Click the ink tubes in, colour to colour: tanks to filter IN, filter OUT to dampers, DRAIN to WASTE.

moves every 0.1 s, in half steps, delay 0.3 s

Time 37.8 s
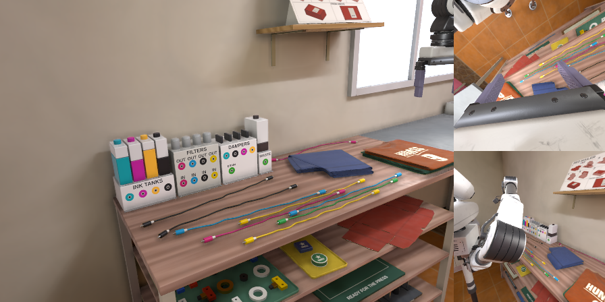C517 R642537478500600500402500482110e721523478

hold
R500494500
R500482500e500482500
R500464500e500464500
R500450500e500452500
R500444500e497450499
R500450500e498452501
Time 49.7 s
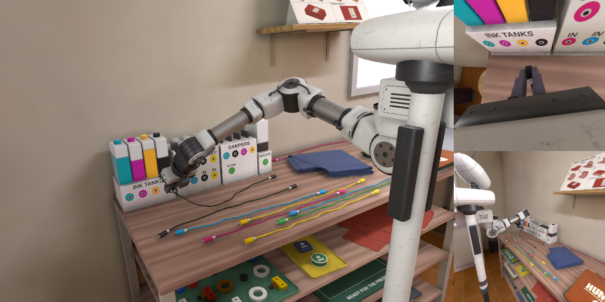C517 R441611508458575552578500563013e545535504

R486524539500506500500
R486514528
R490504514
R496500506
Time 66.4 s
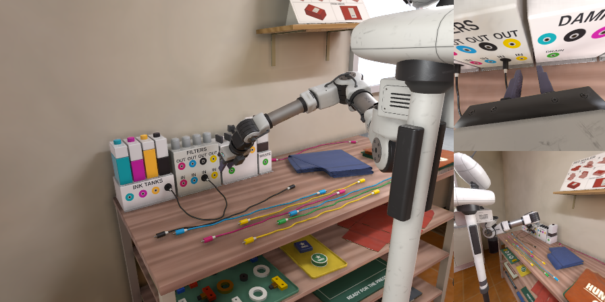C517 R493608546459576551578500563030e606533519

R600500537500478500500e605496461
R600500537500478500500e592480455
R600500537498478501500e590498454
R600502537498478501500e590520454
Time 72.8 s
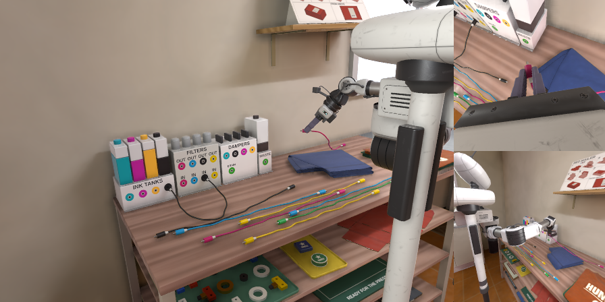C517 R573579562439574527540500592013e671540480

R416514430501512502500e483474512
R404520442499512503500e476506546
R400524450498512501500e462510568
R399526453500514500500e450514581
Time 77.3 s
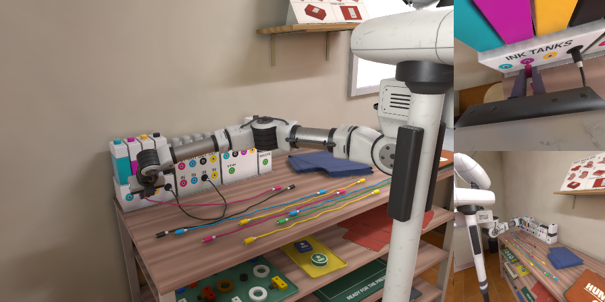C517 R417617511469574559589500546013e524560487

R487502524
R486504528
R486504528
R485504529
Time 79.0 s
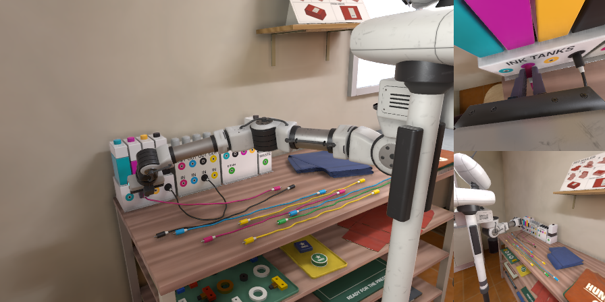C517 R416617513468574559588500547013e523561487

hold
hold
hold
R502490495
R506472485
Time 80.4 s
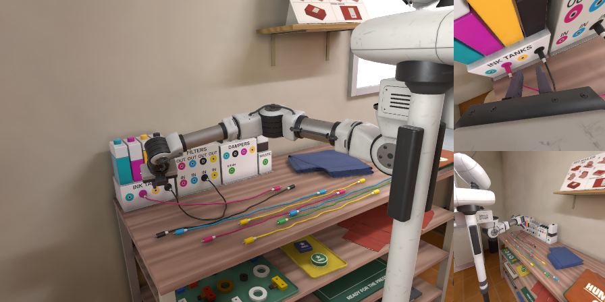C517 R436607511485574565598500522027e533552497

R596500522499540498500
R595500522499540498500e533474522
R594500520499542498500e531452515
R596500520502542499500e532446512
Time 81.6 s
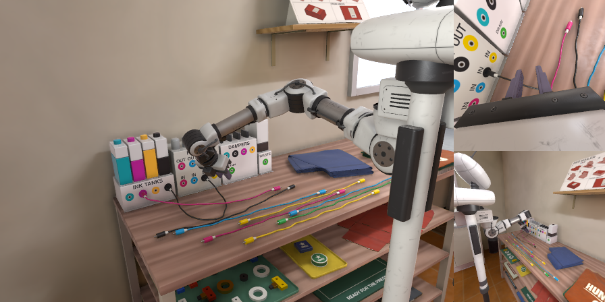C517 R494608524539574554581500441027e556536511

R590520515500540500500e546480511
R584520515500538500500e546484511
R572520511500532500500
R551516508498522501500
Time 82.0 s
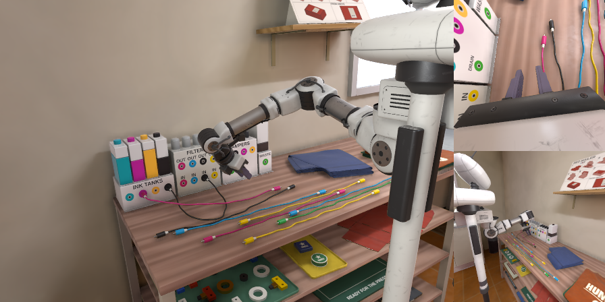C517 R513611527553574541561500421027e567534514

R529510505498512501500
R513504502499506498500
R504502501
hold
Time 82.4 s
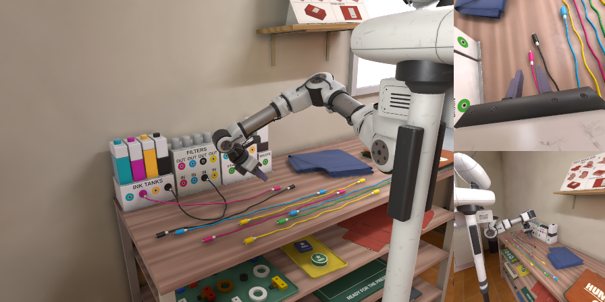C517 R526614529559575530544500410027e574534517

R501500502
hold
hold
R500500500
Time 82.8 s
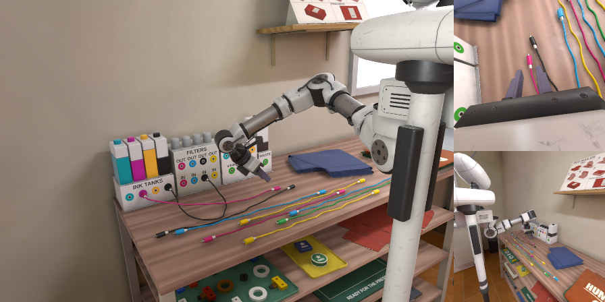C517 R527615529561574529543500410027e574534517

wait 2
R515512506501502502500
R527524512
R540536518500504500500
R543542519500504500500
R535542515
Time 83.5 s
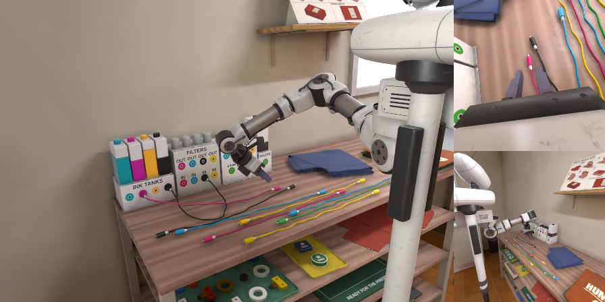C517 R530617530560574528542500409027e576535518

R522538509
R510528505
R505518502
hold
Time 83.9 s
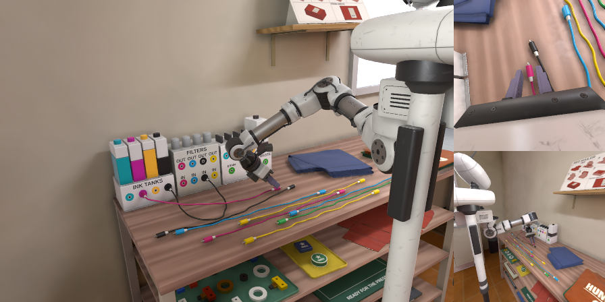C517 R537625534561574527541500409027e580538519

R500502500
R500500500500500500473
hold
hold
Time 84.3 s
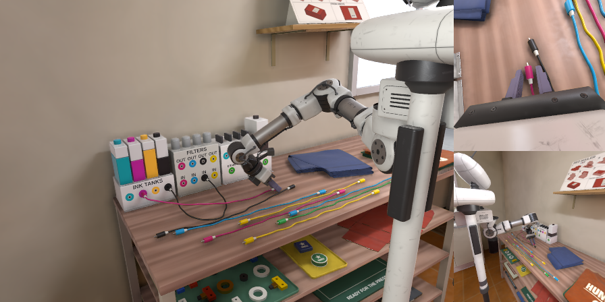C517 R538627534561574527541500409027e580539520

hold
hold
hold
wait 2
R489482499500494500500
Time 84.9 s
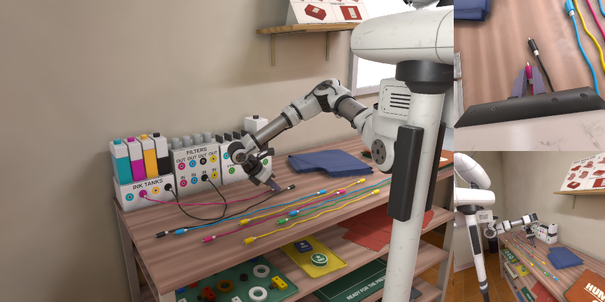C517 R538627534561574527541500409013e580539520

R478462497500488500500
R463444496500478500500
R451438494500470500500
R440444493500464500500
R436454493499462498500
R434466493499462498500
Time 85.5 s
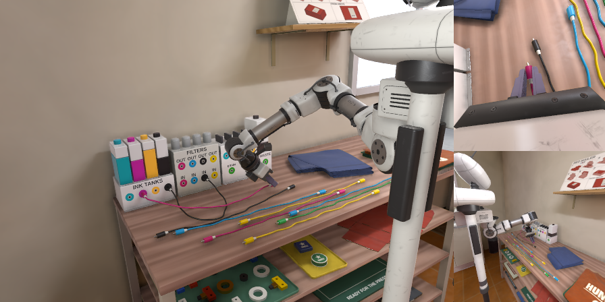C517 R532619533557574534550500414013e578533517

R433476491500460500500
R433484491501460502500
R433490489501460502500
R433496491500462500500
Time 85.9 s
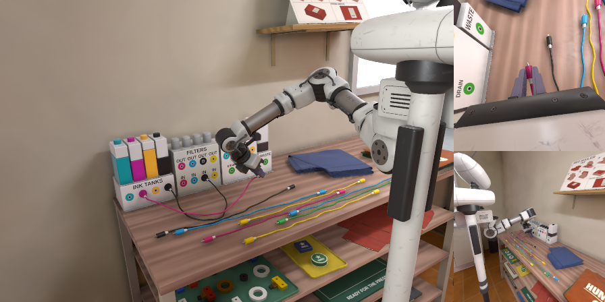C517 R519611532547574548571500430013e572529514

R433500489500460500500
R433502489500460500500e480512496
R433500489500460500500e487530506
R433500489500462500500e487526505
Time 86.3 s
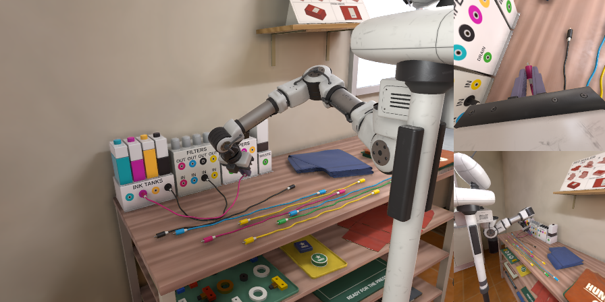C517 R506609530532574559588500452013e567528512

R433500489501462502500e485512499
R432500488503460501500
R432500488500460500500
R432500486500460500500
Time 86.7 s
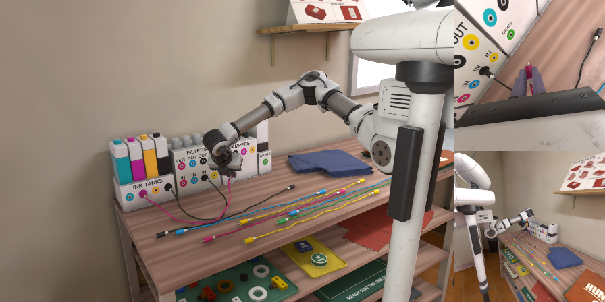C517 R492609527515574566598500479013e563532512

R432502486500460500500
R433504485500460500500
R433506485500460500500
R431508484501460502500
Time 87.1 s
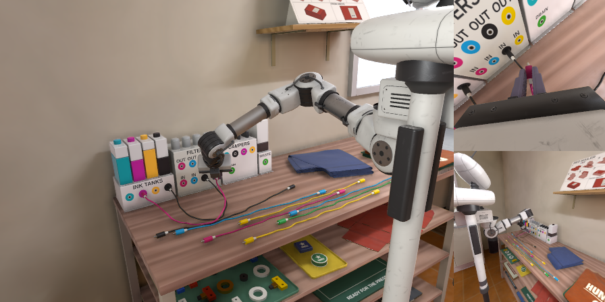C517 R478609525496574567600500507013e560532511

R432512488501462502500
R439520500500468500500
R445528513500474500500
R458530525
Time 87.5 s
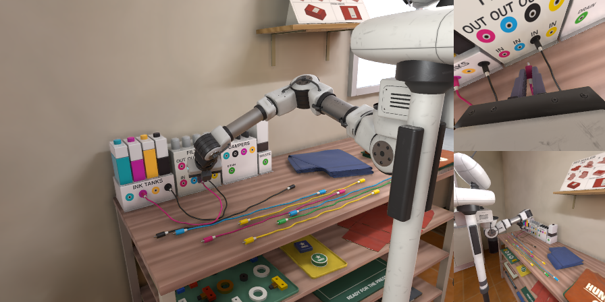C517 R464610521477573564594500534013e557535511

R471524533498494501500
R484514527
R493504517
R498502507
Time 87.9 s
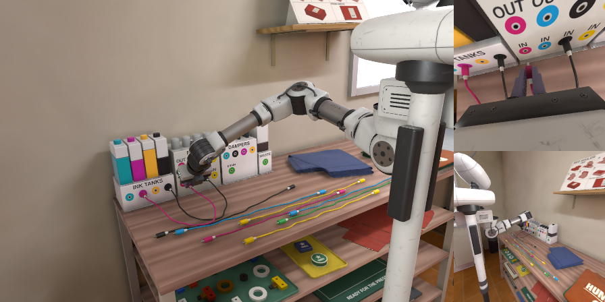C517 R454615525468573560588500548013e554541511

R499500504
hold
hold
hold
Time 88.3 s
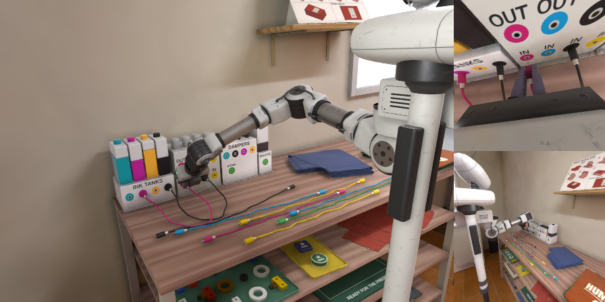C517 R452617528467574559588500548013e554542511

R498500505
R495500510500498500500
R493500511
R495500510
R494500508
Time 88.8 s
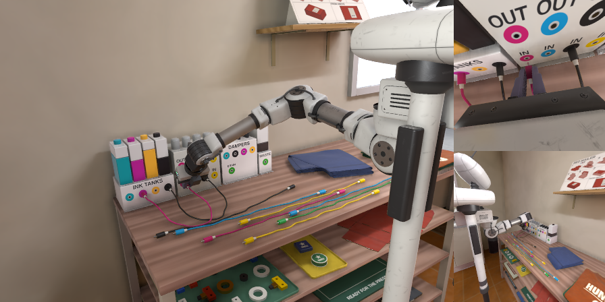C517 R452617529467574559588500548013e554542511

R495500510
R492500513
R489500518500500500500
R489504523
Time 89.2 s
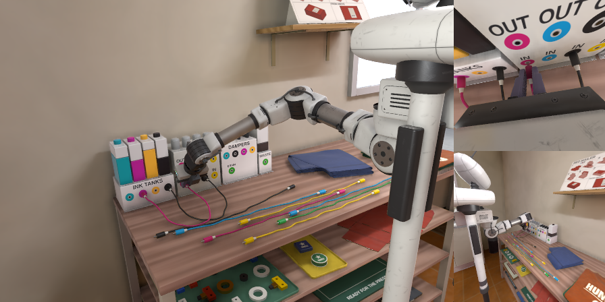C517 R451617530467574559587500549013e554543511

R486504528
R485506531
R486506528
R485506529
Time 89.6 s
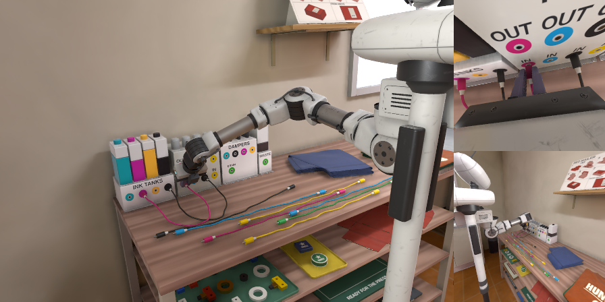C517 R450617532468575558587500549013e553543511

R486506528e495502498
R490504520e499496498
R496504512
R499502504
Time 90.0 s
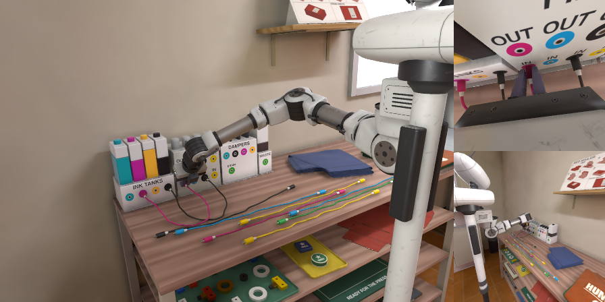C517 R450616532468575558587500549013e553543510

R503502497
hold
R503500497
hold
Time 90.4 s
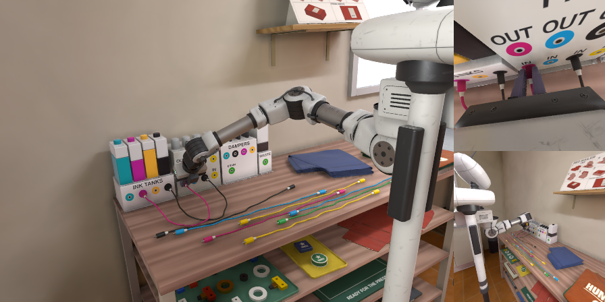C517 R450617532467574558587500549013e553542511

hold
R503500497499500498517
hold
hold
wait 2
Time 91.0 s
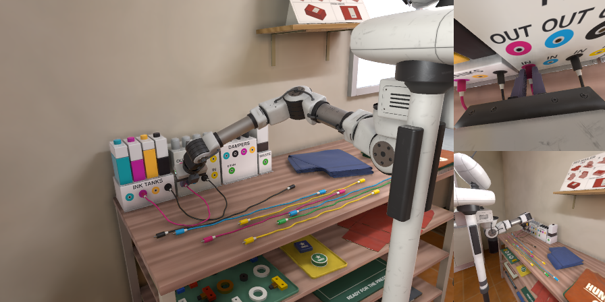C517 R450617532467574559587500549013e553542511

hold
hold
hold
R502492495
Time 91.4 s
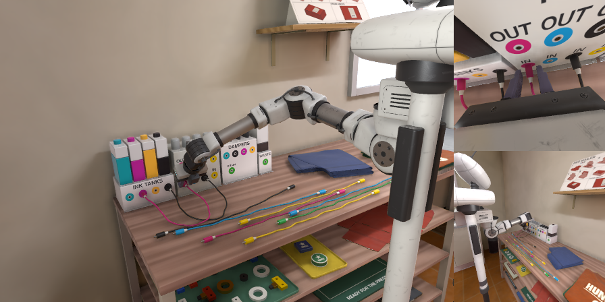C517 R450617532467574559587500549030e553542511

R506478487
R512458479
R515442471
R518428466
R519422464e527470503
R519418464e529486509
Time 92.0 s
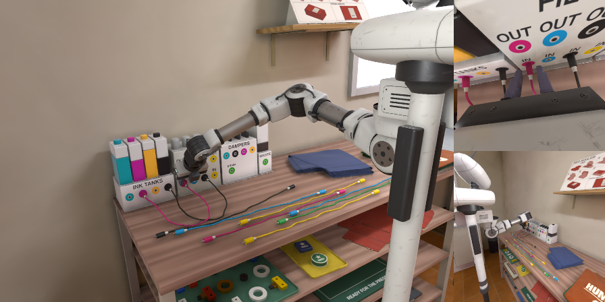C517 R452611528467574559587500549030e556537511

R520418466e527498512
R517426471
R513442476e513486500
R509460482e507496502
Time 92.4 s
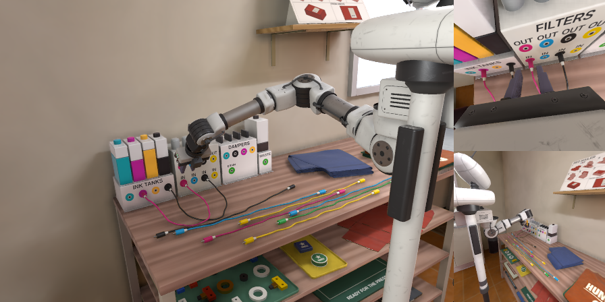C517 R456595521467574558587500549030e561533512

R505478490e505512507
R503490497e502512506
hold
R500500500
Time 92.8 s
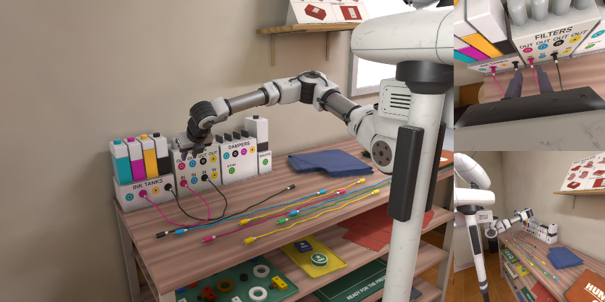C517 R459584516467574558587500549030e563532512

hold
hold
B499501500
B496506500
B492513500
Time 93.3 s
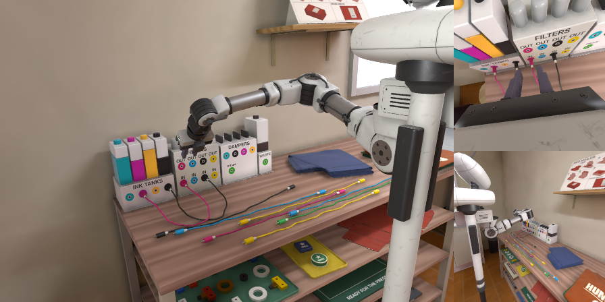C517 R459583516467574559587500549030e563532513

B487521500
B483528500
B480534499
B477538499
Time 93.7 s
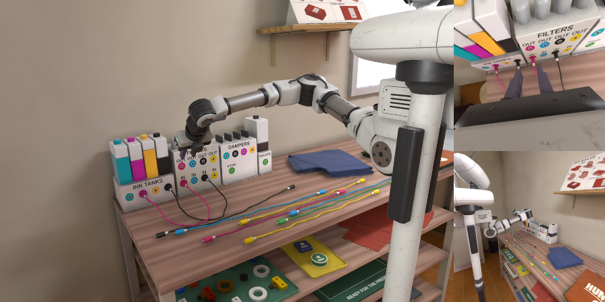C517 R456583512467574558587500549030e560532508

B475541500
B474542500
B474542500
B475541499
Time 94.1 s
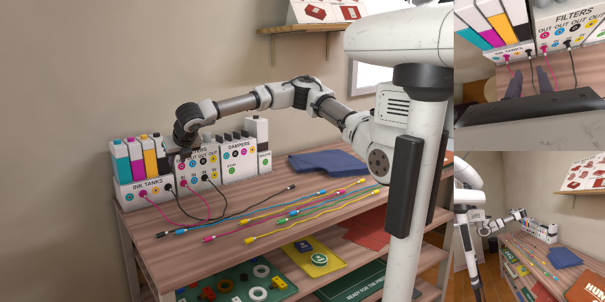C517 R448583497467574558587500549030e552532493

B477540499
B479536500
B481531500
B484525500
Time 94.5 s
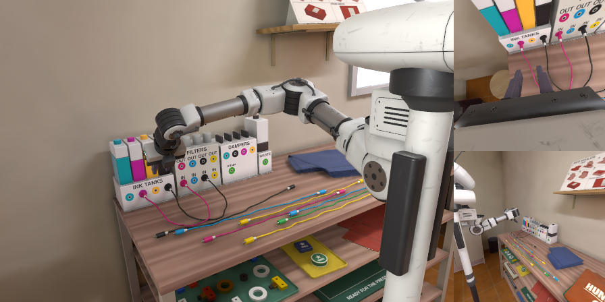C517 R438583479467574559587500549030e542532476

B489518499
B493511500
hold
hold
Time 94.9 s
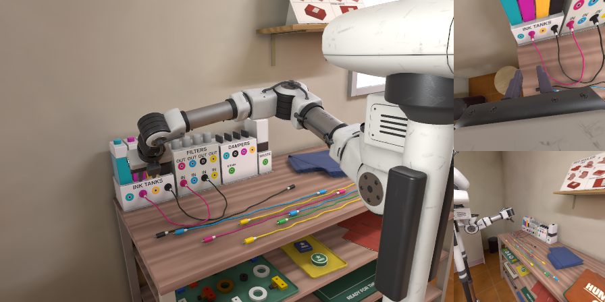C517 R432583468468574559587499549030e536532465

hold
hold
hold
R511510502500494500497
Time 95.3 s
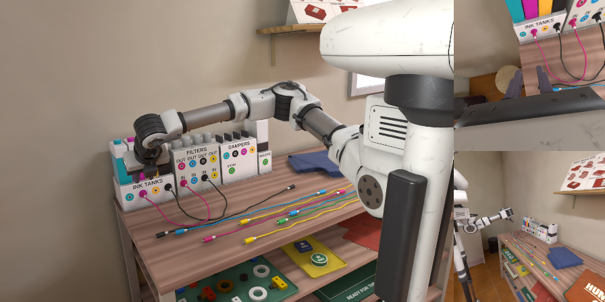C517 R431583467467574559587500549030e535532463

R521522505500484500500
R527530505500474500500
R525528504500466500500
R525528504500462500500
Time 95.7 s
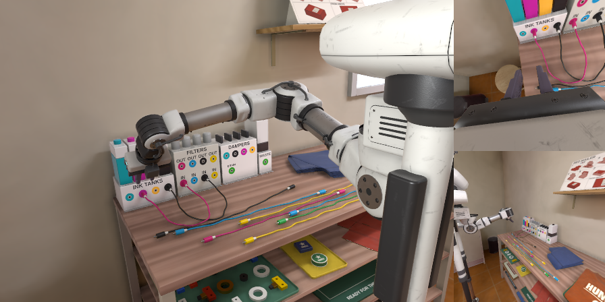C517 R433585468465574557585500553030e539533465

R525528504500460500500
R526528502498460501500
R526528502498460501500
R526528502500460500500
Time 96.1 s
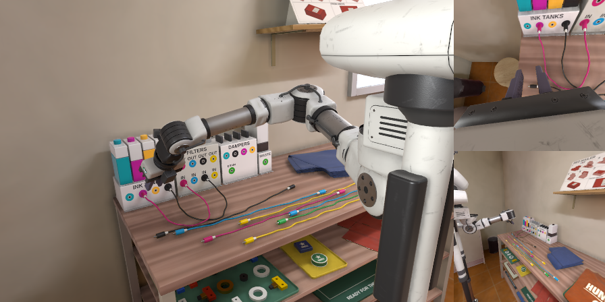C517 R438591469451574547569499573027e552537470

R526528502500460500500
R528528501500460500500
R528530501499460498500
R528530501499460498500
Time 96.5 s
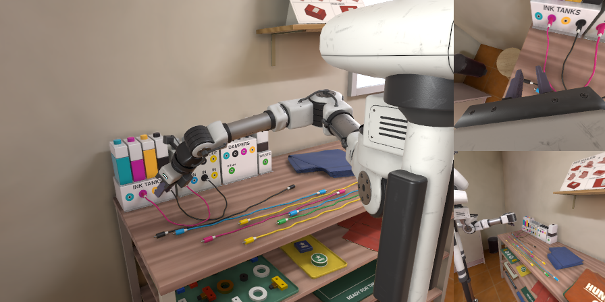C517 R444597469440574531546499589027e566542472

R528528501500460500500
R530528500500460500500
R530530500500460500500
R530530500498460501500
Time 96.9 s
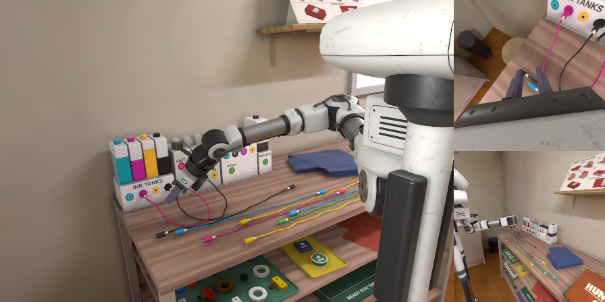C517 R449602469434574513519499598027e577546473

R530530500500460500500
R532528500499460498500
R532528500499460498500
R528524501500462500500
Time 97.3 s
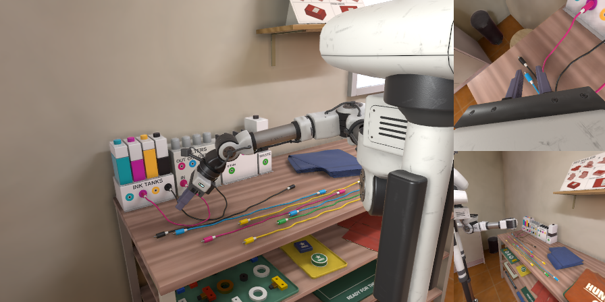C517 R456608469433574495492500600027e585553473

R523522500500468500500
R515514499500480500500
R508508499500490500500
R504504501
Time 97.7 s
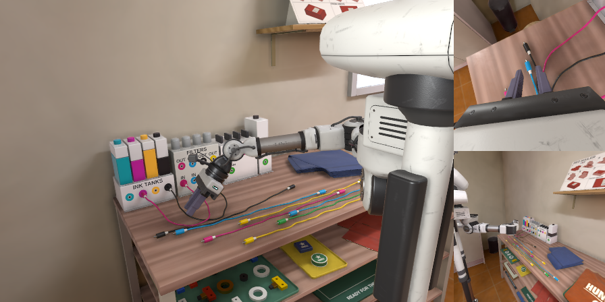C517 R461613470437574478467500594027e588564472

R503502501502498499500
R501502502502498499500
R500500500500498500500
R500500500
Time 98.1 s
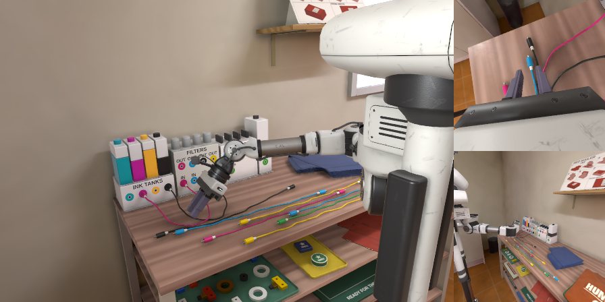C517 R463614470438574475462500593027e589566472

hold
hold
R484504491500500500496
R466508480500498500500
R447512470
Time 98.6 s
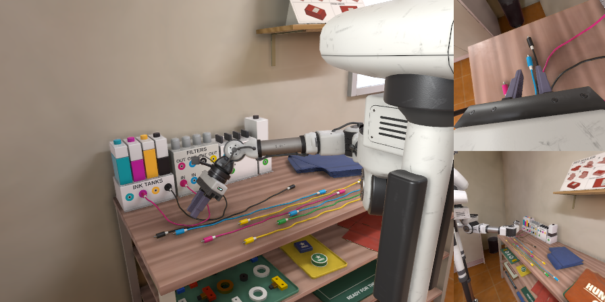C517 R463615470438574474462500592027e588566472

R441512465500498500500
R439516464500498500500
R445522468500498500500
R462532477500498500500
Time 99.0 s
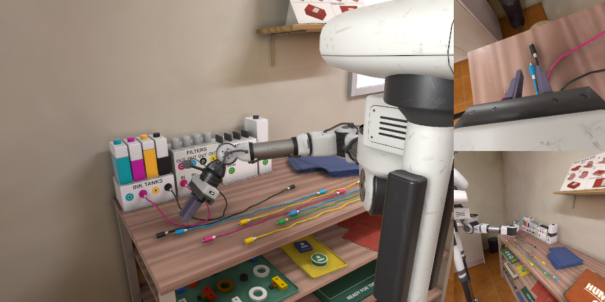C517 R453617464438574473460500592023e580566473

R482540489
R497538503
R506530511
R515516520
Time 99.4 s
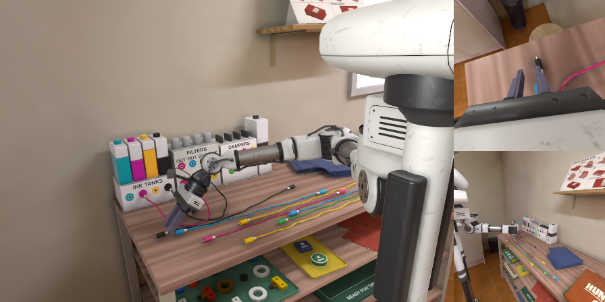C517 R445623460439574473459500591023e571568474

R521508524
R527502522
R529500515
R522498509
